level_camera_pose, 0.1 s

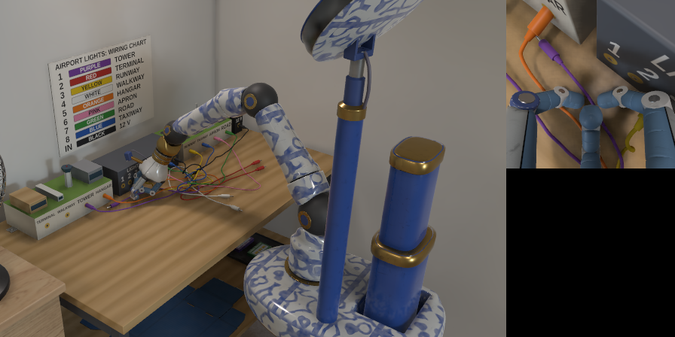R -324 961 1612, -48 87 -8, 37 29 88, 21, tips 0 -17 132, 15 9 133, 18 -10 95. Base. Camera 960, 2 46 89, 100 -4 0
R419740653452587492537529588021t500500500i500500500m500500500 B500500500

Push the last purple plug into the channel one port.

R419741653
